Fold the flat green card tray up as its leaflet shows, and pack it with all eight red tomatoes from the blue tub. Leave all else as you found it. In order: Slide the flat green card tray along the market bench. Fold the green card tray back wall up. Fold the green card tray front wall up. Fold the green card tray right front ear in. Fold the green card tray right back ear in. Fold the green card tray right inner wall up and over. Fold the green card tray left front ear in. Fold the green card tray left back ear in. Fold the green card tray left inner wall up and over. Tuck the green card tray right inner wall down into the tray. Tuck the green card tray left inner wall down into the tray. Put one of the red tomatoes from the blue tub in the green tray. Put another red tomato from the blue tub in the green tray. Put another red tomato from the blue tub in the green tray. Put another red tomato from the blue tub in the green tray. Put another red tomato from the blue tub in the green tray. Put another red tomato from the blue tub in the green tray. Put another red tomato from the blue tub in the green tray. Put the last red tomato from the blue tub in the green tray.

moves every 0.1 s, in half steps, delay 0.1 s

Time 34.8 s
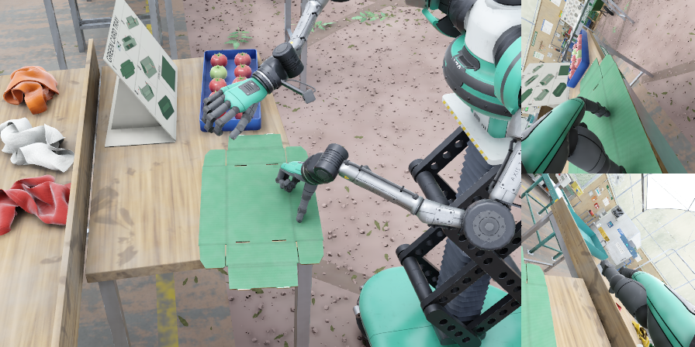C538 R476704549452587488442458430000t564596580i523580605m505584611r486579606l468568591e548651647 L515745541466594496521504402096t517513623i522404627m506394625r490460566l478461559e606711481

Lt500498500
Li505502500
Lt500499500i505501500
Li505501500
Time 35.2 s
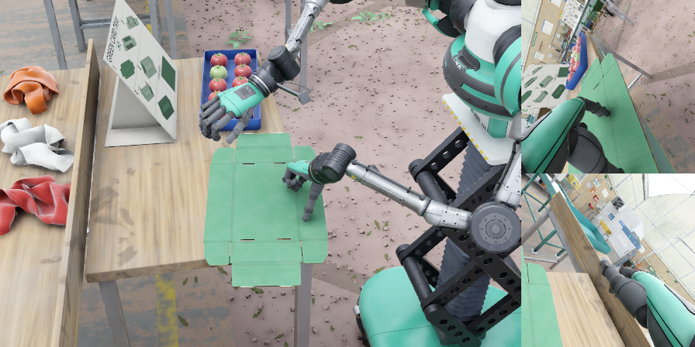C538 R475707549456589488438461432000t564596580i523580605m505584611r486579606l468568591e547651646 L518745541466594496522504402096t516512623i522403626m506394625r490460566l478461559e609711480

R499510502498504494500 L504500499i505502501
R498532507495510481500 L504482499
R497550511492516471500 L487472499498506499500i504501500
R499554511491516467500e495504483 L460478498498512501500t499501500i500496499
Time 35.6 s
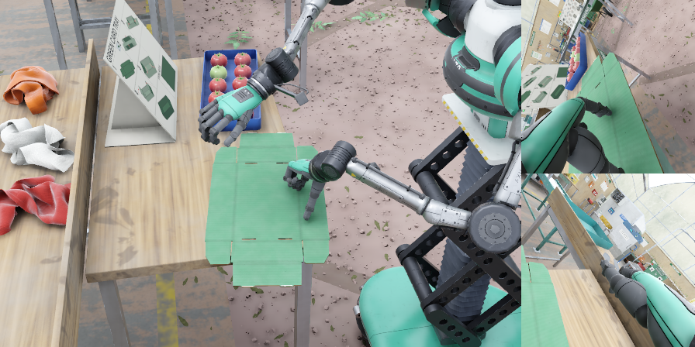C538 R475712550464592488431465436000t564596580i523580605m505584611r486579606l468568591e547652645 L518743541467594496521503402096t516511623i527404627m506394625r490460566l478461559e608711479

R501552510489516466500 L439496495498516501500i497491498
R502550508489516466500 L429506496500516500500i497492498
R506554509491516465500 L437516496500514500500
R510550506491516465500 L452526498500512500500
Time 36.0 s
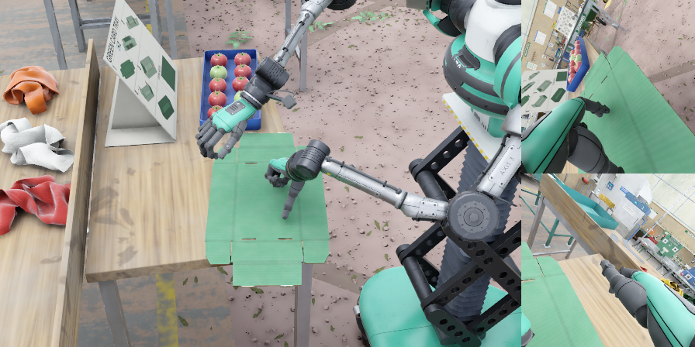C538 R476723552486598484417480447000t564596580i523580605m505584611r486579606l468568591e546654642 L505743540467594499510502401096t515512623i524396625m506394625r490460566l478461559e598707483

R514548505490516468500 L485526500500504500500
R516546504490514468500 L524514504500494500500
R513536503491512473500 L550510508498486501500
L560508509498484501500t502500500
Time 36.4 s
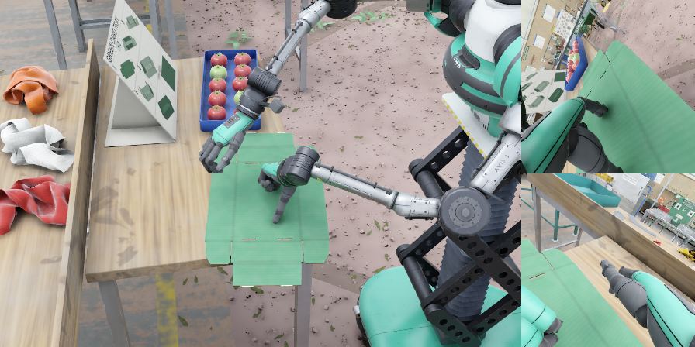C538 R480733553507597478409497458000t564596580i523580605m505584611r486579606l468568591e546658640 L504746540467594499510503401096t513513623i522393624m506394625r490460566l478461559e595706486

R502502499 L560508509500484500500t503499500
R500500500500500500500 L558506510499486498500t504499501
R500500500 L543506507499490498500
R500500500 L524506504t505498501i502502501
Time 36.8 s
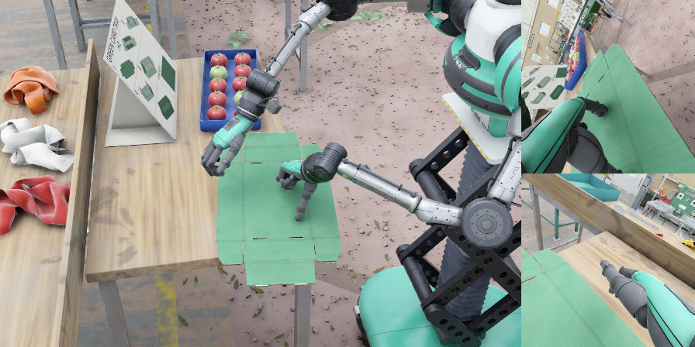C538 R480734553510597477409500460000t564596580i523580605m505584611r486579606l468568591e546660639 L515746542466594496520503402096t513513622i523393624m506394625r490460566l478461559e605710482

Li502502501
Lt505498501i503503501
hold
L506508498499504498500
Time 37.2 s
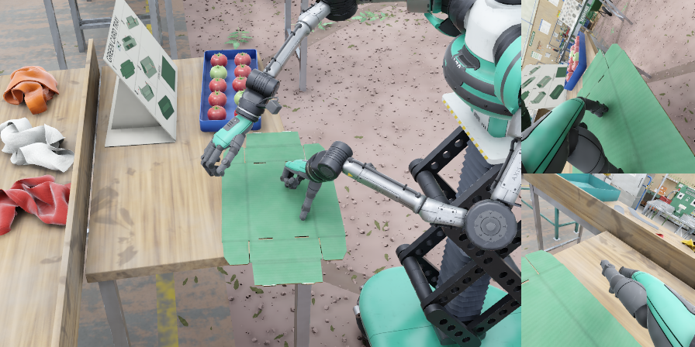C538 R480734553510597477409500459000t564596580i523580605m505584611r486579606l468568591e546660639 L516746543466594495521503402096t514513623i523393624m506394625r490460566l478461559e607711481

L508508498499512498500t505497501
L515508500499512498500
L526508504499504498500i502503501
L537508507499496498500
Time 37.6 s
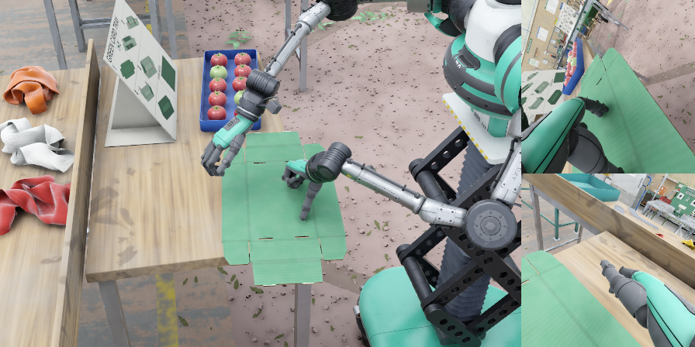C538 R480734553510597477409500459000t564596580i523580605m505584611r486579606l468568591e546660639 L518746543466594497515503401096t515513623i524393624m506394625r490460566l478461559e607710480

L542508510499490498500i502504501
L533508508499490498500
L518508506
hold
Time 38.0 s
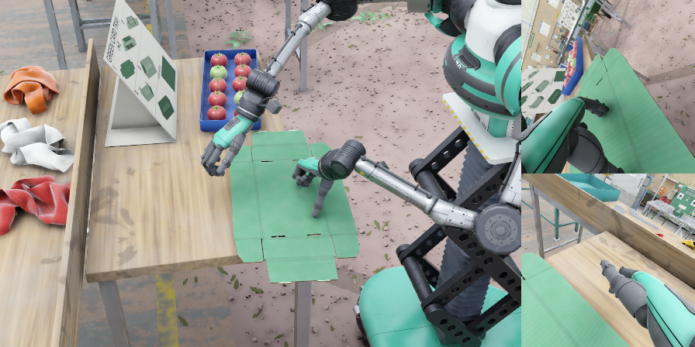C538 R481734553510597477409500459000t564596580i523580605m505584611r486579606l468568591e546660639 L524746544467594496520503402096t515513623i524394624m506394625r490460566l478461559e612711479

L504508501t503497500i501504501
hold
Lt504496500i501505502m501499500
Lt503496501i500507502
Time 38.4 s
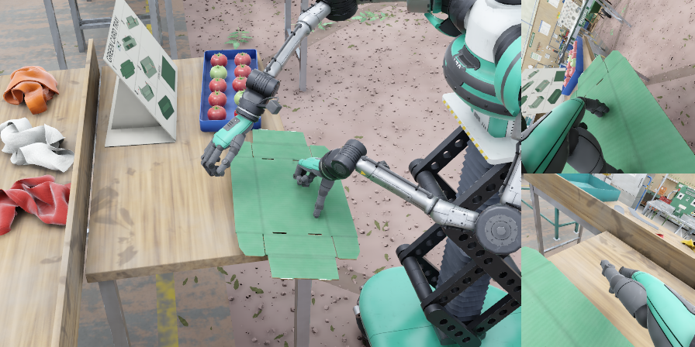C538 R480734553510597477409500459000t564596580i523580605m505584611r486579606l468568591e546660639 L524746545467594496520503402096t516512622i524395624m506394625r490460566l478461559e612712479

Lt502496501
Lt501496501
Lt502497501i500507502
L502508499498498501500t503497501i500508502
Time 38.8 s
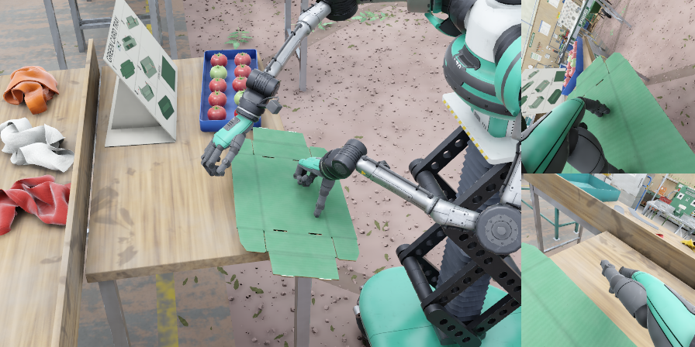C538 R481734553510597477409500459000t564596580i523580605m505584611r486579606l468568591e546660639 L524746545467594496520503402096t517511623i524398625m506394625r490460566l478461559e612712479

Lt502497501
Lt501497500i499506501
Lt500497500i499506501
Lt499497500i499507501
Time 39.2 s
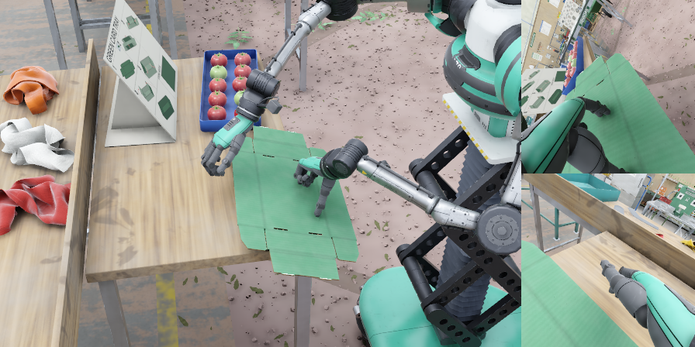C538 R481734553510597477409500459000t564596580i523580605m505584611r486579606l468568591e546660639 L524746545466594496521503402096t518509623i524400626m506394625r490460566l478461559e612712479

Lt500498501i499507502
Lt499498500i499507502
Li499507502
Lt499499500i499504500
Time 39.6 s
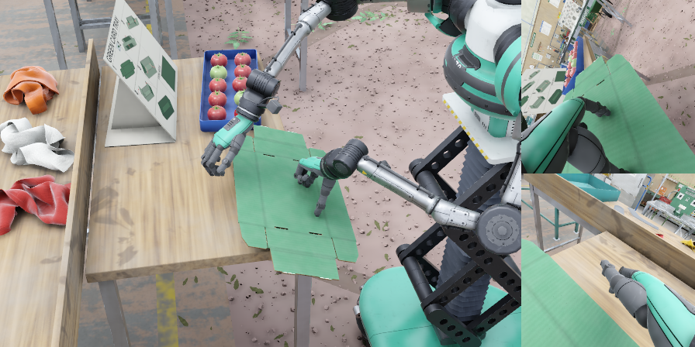C538 R481734553510597477409500459000t564596580i523580605m505584611r486579606l468568591e546660639 L524746545466594496521503402095t518508623i524402627m506394625r490460566l478461559e612712479

Li499503500
Li499502500
Li499504501
Lt499499500
Li499505501
Li499504501m501500501
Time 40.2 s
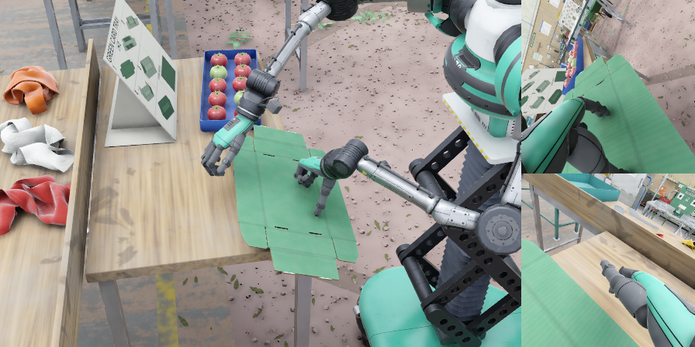C538 R481734553510597477409500459000t564596580i523580605m505584611r486579606l468568591e546660639 L524746545466594496521503402095t518508623i523402626m506393625r490460566l478461559e612712479

hold
R497514503 L499508496499500496500i499503501
R496538507499504498500e500510494 L499508496499500490500i499502500
R495560512499508498500 L497508497499500488500i500501500
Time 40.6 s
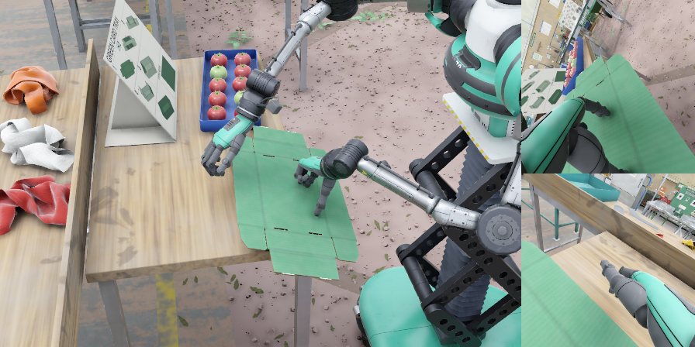C538 R480735553510597476409499459000t564596580i523580605m505584611r486579606l468568591e546660639 L524746545467594496521503402095t517507623i523402627m506393626r490460566l478461559e612712479

R491568515500510500500 L497508497498500486500i501500500
R504558514500508500500 L497508497499498488500i500502501m501501500
R523534509 Lt498500500i500501500
R537514507500502500500 Li500500499m500502500
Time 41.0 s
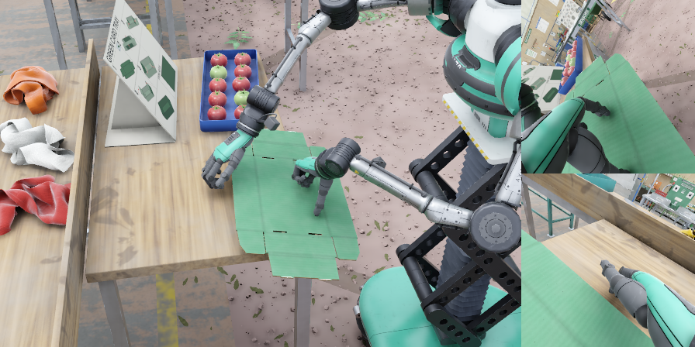C538 R480747556509597476406500465000t564596580i523580605m505584611r486579606l468568591e546666637 L524746545475597497521503402095t517507623i523402627m507392626r490460566l478461559e609711480

R541504506 Li501498499
R532502502 L501500496i501495498
R515502500 L501484496i501493498m500502500
L494472485494502502500t499502501i501492497m500501500
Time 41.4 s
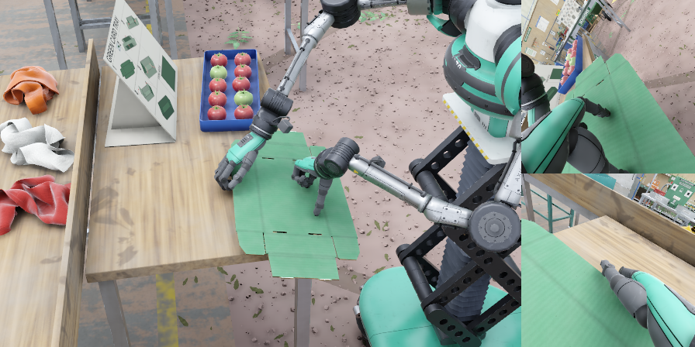C538 R488749557509597476406500466000t564596580i523580605m505584611r486579606l468568591e548666643 L524745545475597497521502402094t516507623i523403627m507394625r490460566l478461559e609711480

L482470470489504505500t499503501i501492498m500499500
L472478456483506506500t500503500
L465482445481508507500t500502500
L464486441481508505500
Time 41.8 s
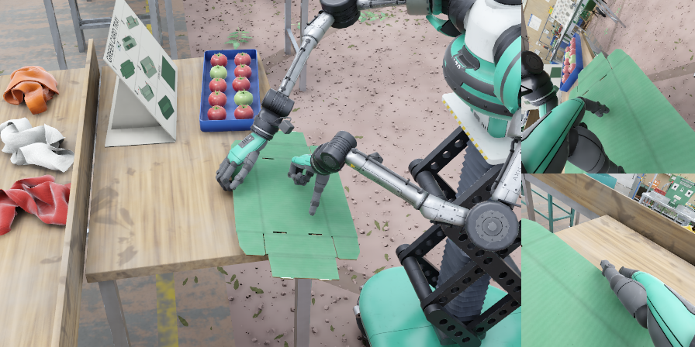C538 R488749557509597476406500466000t564596580i523580605m505584611r486579606l468568591e548666643 L521740539473596491519496402096t515510624i524395625m507394625r490460566l478461559e606708478

L468490446481508505500t500501500
L478492462486506504500
hold
L499498496
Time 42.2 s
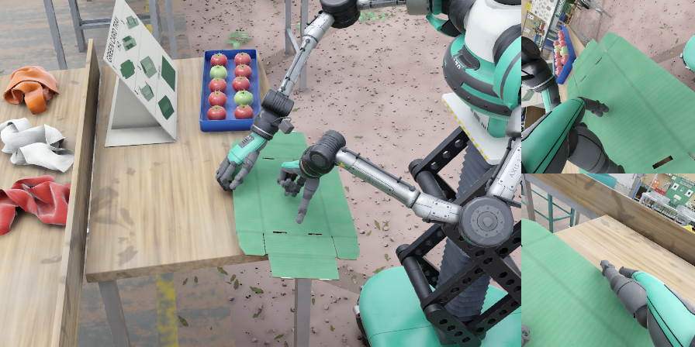C538 R488749557509597476406500466000t564596580i523580605m505584611r486579606l468568591e548666643 L514738528469593481514484402096t515512623i524394624m507394625r490460566l478461559e601704475

hold
hold
Li499487494m497485496r500502493l501502495
L500500500i499490495m498482494
Li500492496m498482494r500502494
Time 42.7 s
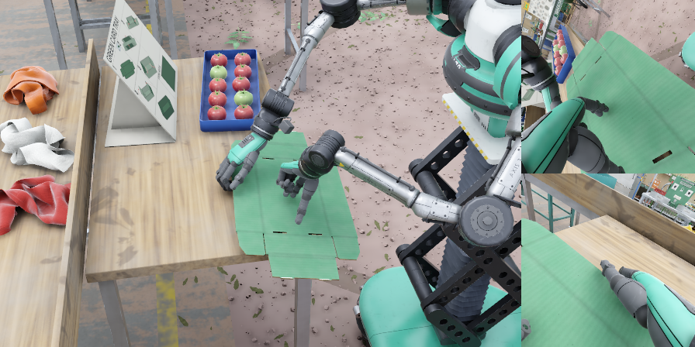C538 R488749557509597476406500466000t564596580i523580605m505584611r486579606l468568591e548666643 L514738527469593480514484402096t515512623i524391623m506389625r490461565l479461558e601703475

Li501491495m500483492
Li502489493m500485492
Li501491494m500488493
Li501493495m500492495
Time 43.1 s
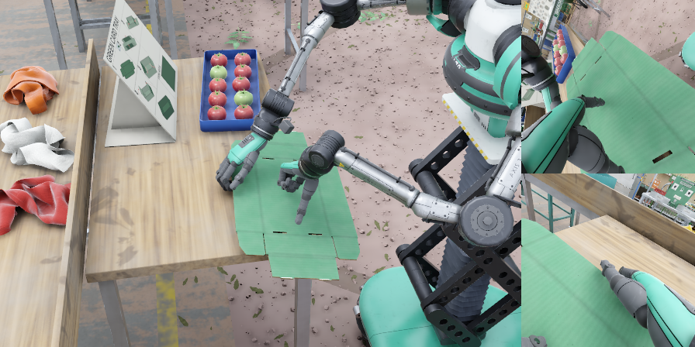C538 R488749557509597476406500465000t564596580i523580605m505584611r486579606l468568591e548666643 L514738527469593480514484402096t515512623i524376615m504365615r490463559l479463554e601703475

Lm500494496
Li501494495m500494497
Li501494495m500495497
Li500494495m500495497
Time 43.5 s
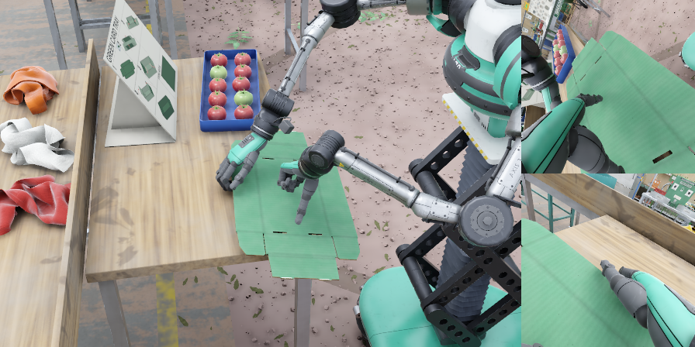C538 R488749557509597476406500465000t564596580i523580605m505584611r486579606l468568591e548666643 L514738527469593480514484402096t515512623i525370611m504355609r490463559l479463554e601703475

Li500494495m500496497
L500504500i500494494m500498498
L502526501499500502500i501494494
L504548501i501495494
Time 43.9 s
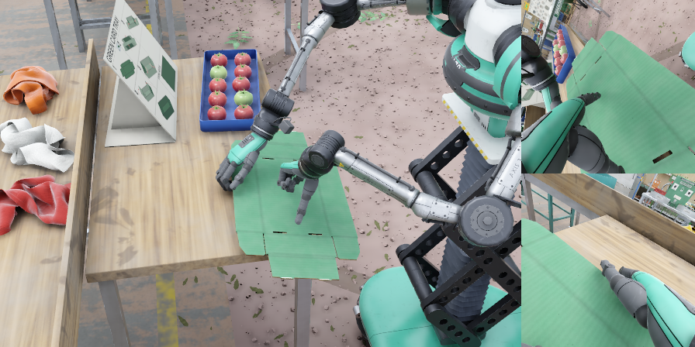C538 R488749557509597476406500466000t564596580i523580605m505584611r486579606l468568591e548666643 L514738527469593480514484402096t515512623i526364605m504349605r490463559l479463554e601703475

L508554498498500499500i501495494e515516511
L509548494497500495500
L512544489494500493500i501495494
R504496499 L515546488489500490500i503495494m503504504
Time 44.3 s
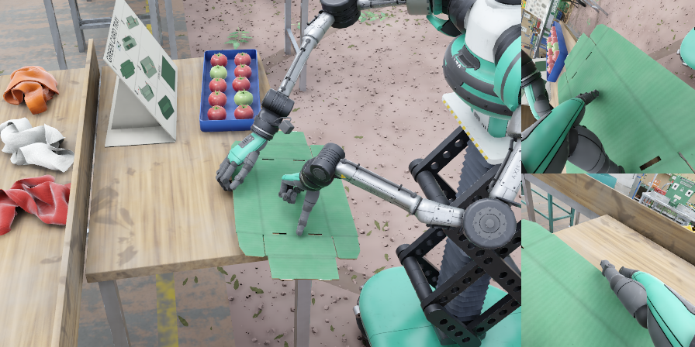C538 R488749557509597476406501466000t564596580i523580605m505584611r486579606l468568591e548666643 L515746527469593480514484402096t515512623i525358599m502347602r490463559l479463554e604706476

R518482499i500500499e502486516 L512542491i508496494m507508509
R535466501r500499499e504478530 Li513496493m513513513
R552458501i501498498 Li514498496m514514515
R562460500 Li514500497m514515514
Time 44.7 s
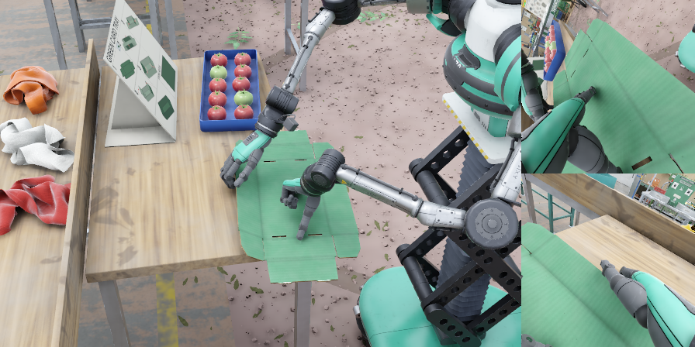C538 R492747558510597476406501466000t564596580i522583606m505584611r486579606l468569591e548664645 L516749526471594480514484402096t511512623i526352591m502344598r490463559l479463554e605706476

R570470500i501495498 Li508503502m514515514
R574482499i501493498 Li497509511m512515514
R568494499
R556504500i501492498e511506520
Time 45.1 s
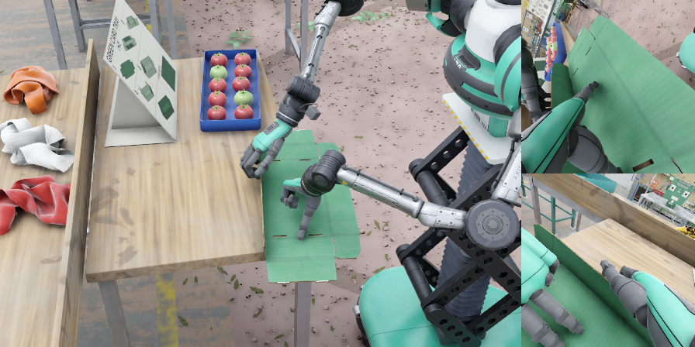C538 R505741559509597476406500467000t564596580i522585605m505584611r486578605l468568591e551663654 L516749526470594482514485402096t511513622i537352589m507344598r490463559l479463554e605707476

R535510499500498500500i501491498e504500507 Li486504507m495509510
R515506500e501496502 Lm493511512
R501490504i500495499e502492506 L504530491i486504506m493512513
R494468508502498499500 Li491510512m498513514
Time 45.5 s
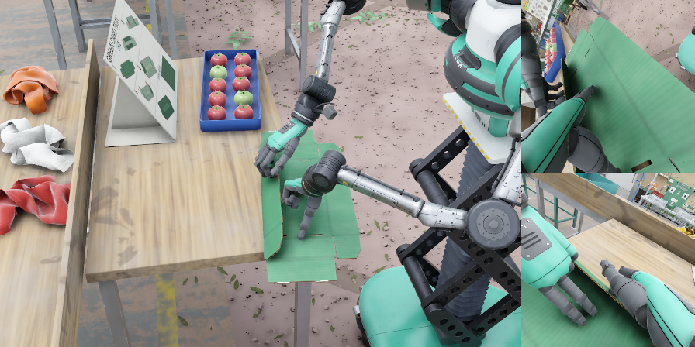C538 R512741559508597475406499466000t564596580i524579604m504585611r486578605l468568591e552663656 L517749526471594482513485402096t509513622i524352591m501344598r490463559l479463554e605707476

R496442516501494504500m501499500 Li498512514m503514515
R507426519499488511500i500503501m501497499 Li508511513m509514515
R535436516497478519500i500504502
R556458508496472526500i499504502m500499500e531486548
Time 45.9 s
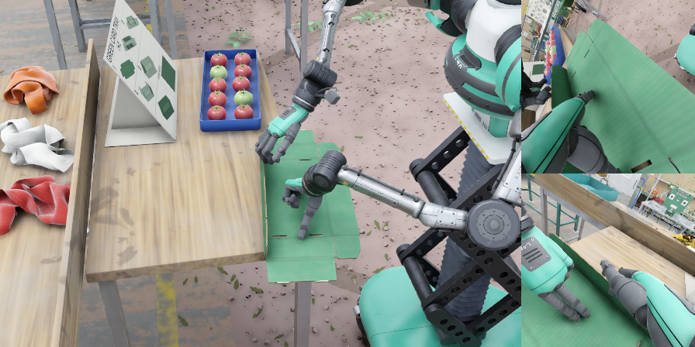C538 R513730562506597475407496462000t564596580i524576603m505584611r486578605l468568591e555658662 L517749527470594482511485402096t510514622i519356596m501345601r490463559l479463554e605706476

R542482504498480517500m500501500e523498531
R515494500i500501500e509500512
R498502499e500498500
hold
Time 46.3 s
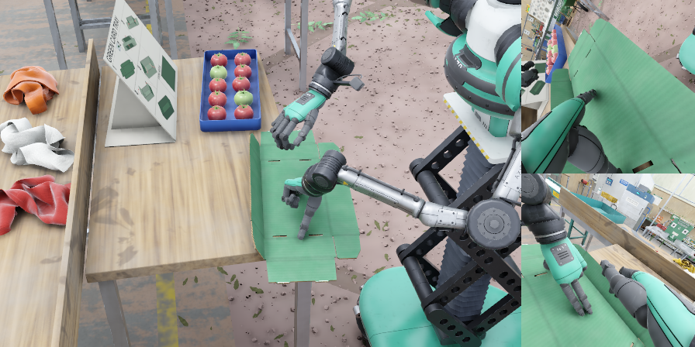C538 R521724563497596474415484451000t564596580i523580605m505584611r486578605l468568591e559657669 L516749527470594483513486402096t511514622i522356597m503346601r490463559l479463554e605706476

hold
Li509498497m501504504
Li514496494
R495502497 Li514496494m502505505
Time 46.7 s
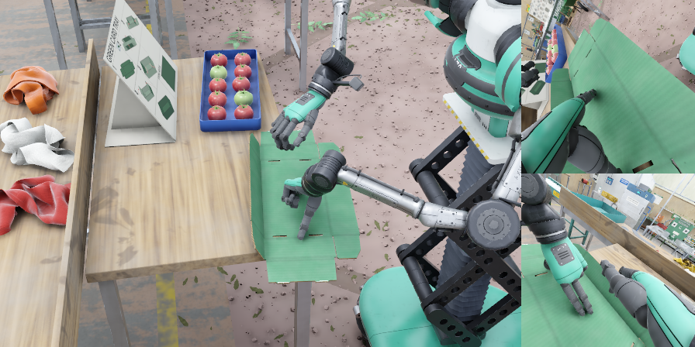C538 R521724563498597474414485451000t564596580i523580605m505584611r486578605l468568591e559657668 L516749527470594483513486402096t511514622i522355596m504345600r490463559l479463554e605707476

R493504496 Li514497494m503510511
Li510502501m504514515
Li504505507
hold
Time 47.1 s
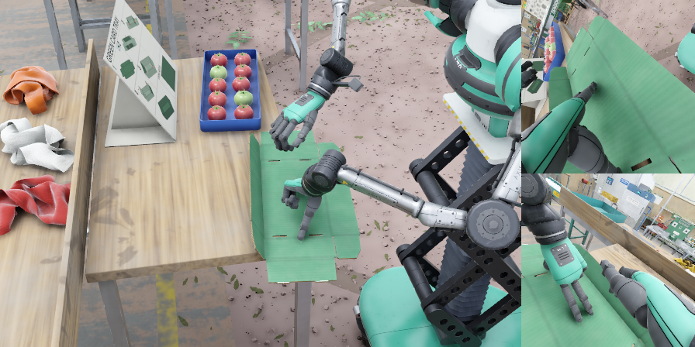C538 R520725563498597474414485450000t564596580i523580605m505584611r486578605l468568591e559657668 L516749526470594481513484402096t511512622i535350587m503343597r490463559l479463554e605706476

hold
Rt501499500i500500501
Rt509487508i500504508m500501502r500498500 Li487509512m502510510
Rt511458527i500512517m500505506r501489496l501494498 Li486511514m503514514
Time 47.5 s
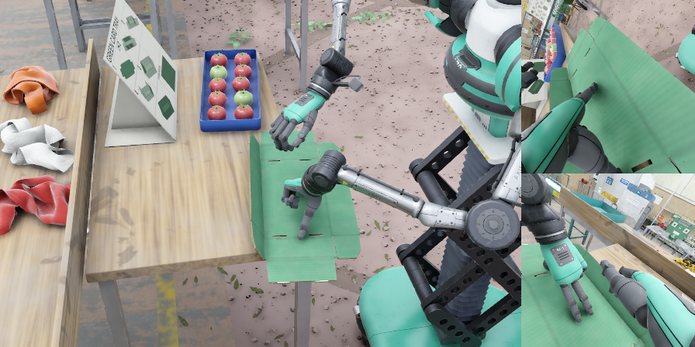C538 R520725563498597474414485451000t564595580i523580605m505584611r486578605l468568591e559657668 L516749526470594482513485402096t510513622i534351589m503344599r490463559l479463554e605707476

Rt490429541i500520517m500515512r502471485l504483493 Li486511514
Rt450413535i500517510m501516511r503467467l508474481 Li489513513m507514514
Rt443433517i500508503m501514507r502477470l508479475 Li496513513m509514514
Rt464462501i500504500l508489480 Li506512513m511514514
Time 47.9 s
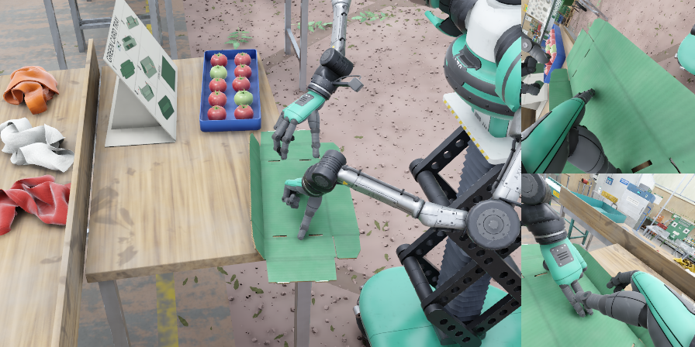C538 R520725563498597474414485451060t557526622i524602625m506599623r488549588l471550583e559657668 L517749527470594482512485402096t510514622i518355595m502345599r490463559l479463554e605707476

Rt487485497m500503501r501499494l504498490
Rt493495498m500501500r501499495l502500494
Rl501500496
Re508524508 Li512500500m498507507
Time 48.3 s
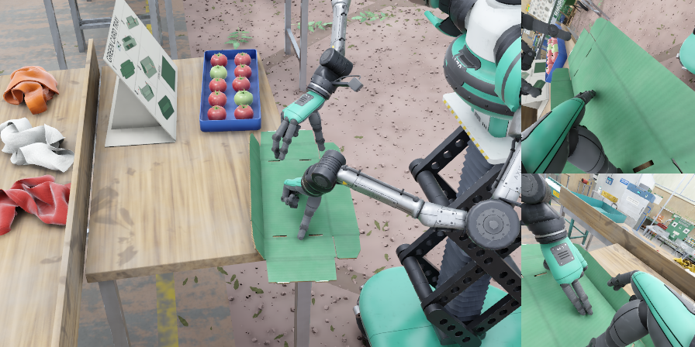C538 R520725563498597474414485451096t519488623i524606624m506606625r490541569l478540562e559657668 L516749527470594483513486402096t512514622i520357597m505346600r490463559l479463554e605707476

R496500499e515546511 Li513499497m497510510
R496502501500500500500e520558511 Li514497495m496514513
Re521560509 Li513501499m497513514
Re522560507 Li512509509m499514514
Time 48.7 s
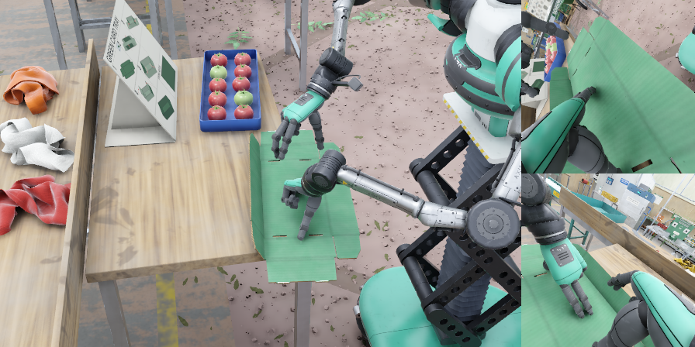C538 R520724563498596474415485450096t515488623i524606624m506606625r490540566l479539559e561664669 L516749526471594481513485402096t511514622i526352591m503344599r490463559l479463554e605706476

R494500500e523560502 Li508513514m502514514
R494502500e527562499
Re528562495 Li493506508m504508509
Re529562492 Li489506508m505510511
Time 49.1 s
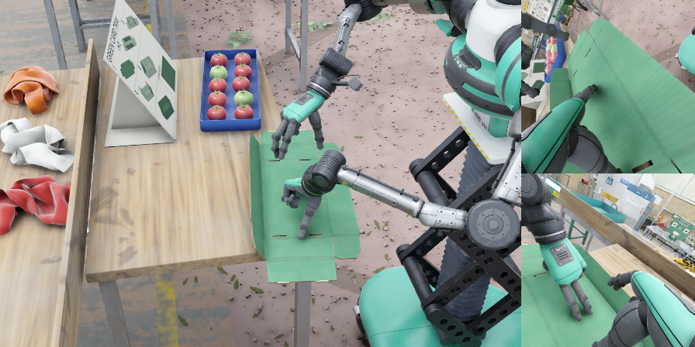C538 R520725563498596474415485450096t515488623i524606624m506606625r490540566l479539559e566677670 L516749527470594482513486402096t511514622i531353592m503346600r490463559l479463554e605707476

Re530564488 Li487506508m506510511
Re535566483 Li490509510m509511512
R496502499e537568476 Li497513514m511514514
Re540568471 Li506512513m512515514
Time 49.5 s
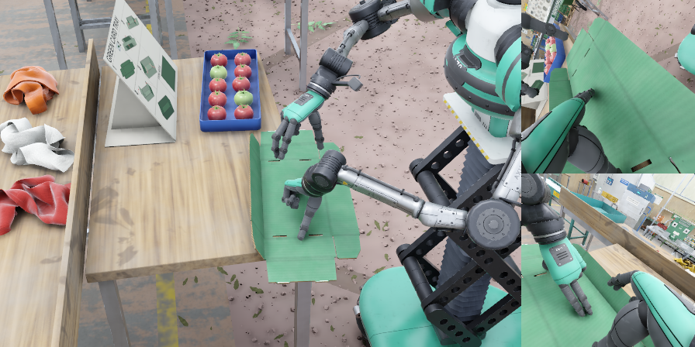C538 R520725563498596473415485450096t515488623i524606624m506606625r490540566l479539559e572690667 L517749526470594482513485402096t510514622i518355594m502344599r490463559l479463554e605706476

Re542570464
R496502499e545568457 Li511503503m500506506
Re549568448 L505532488484500494500i513503503m498509510
Re552566439 Li513504504m497511512
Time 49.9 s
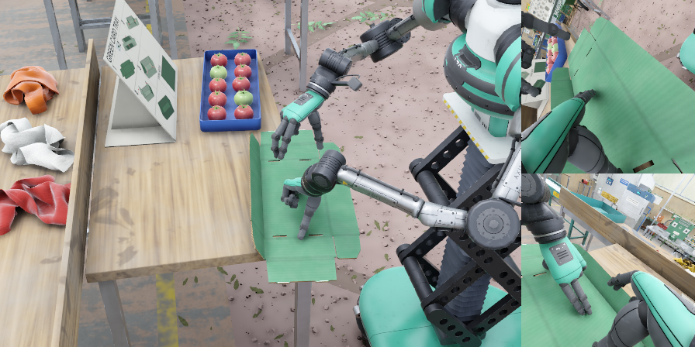C538 R520725563498596473415484450096t515488623i524606624m506606625r490540566l479539559e581704660 L516749527470594482513486402096t512514622i521356596m505345600r490463559l479463554e605706476

R498502499e554562430 Li512508508m498511512
R496502501502502501500e555556424 Li512511511m499514514
Re553548416 Li511514514
R498504499e549538417
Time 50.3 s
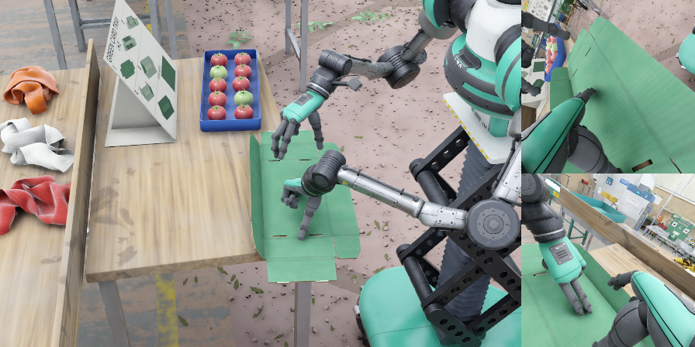C538 R520725563498596473415484450096t515488623i524606624m506606625r490540566l479539559e592717646 L516749526470594482513485402096t511514622i522355595m503345599r490463559l479463554e605706476

R498504499e530520447
hold
hold
hold
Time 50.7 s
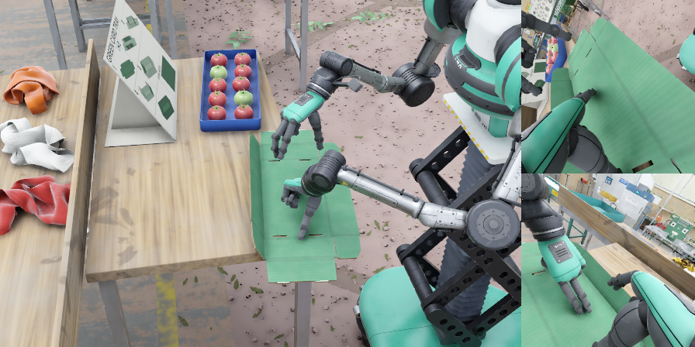C538 R520725563497596474415484451096t515488623i524606624m506606625r490540566l479539559e599722635 L516749527470594483513486402096t511514622i522356597m504346600r490463559l479463554e605707476

hold
R522504496498492507500t500510502i500492501m500495500 L503530489484498488500
R550508495498484517500t500516502i500486501m500490500 L501530489485498481500
R576514497496476526500t500516501i500486501m500488500 L501528487484498479500
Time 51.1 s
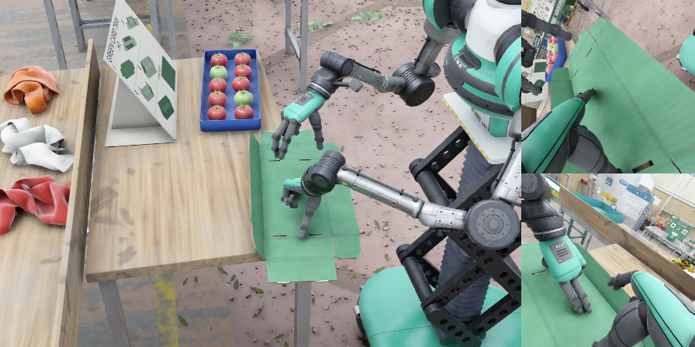C538 R521725563496596473416482449096t515490623i523603625m506605625r490540566l479539559e601722636 L516749527472595483513486402096t511515622i523356597m504346601r490463559l479463554e604706476

R590518495496470532500t500510500i500495500m500488500 L503528487484496477500
R597524493494468534500t500503500i500495500m500495500 L501528487486496477500
R595532492493470535500t500501500m500495500 L501528487486496477500i502502502m499505506
R570550490488480532500t500504500i500499500m500499500 L501528487484496479500i502503502m498509509
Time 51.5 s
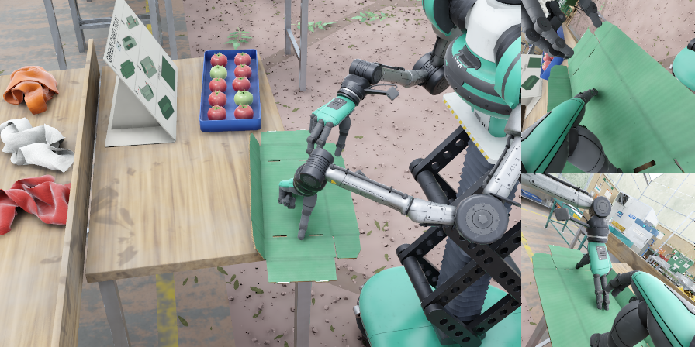C538 R539728562481593468433464435070t515506625i523590625m506591625r490540566l479539559e619720651 L516749527484597484513486402096t512515622i526357598m505346600r490463559l479463554e600705479

R543568489484492527500t500511500i500498501m500496500r500500498l500500499 L501526487486496479500i502504504m496512513
R515578488483502521500t500501500i500499500m500499500r499500500l501500500 L501526489i502507507m495514514
R493576487483506515500t500496500m500498500l500500501 Li502509509m494514515
R472562489488506509500r500500501l500500501 Li501509510m493514515
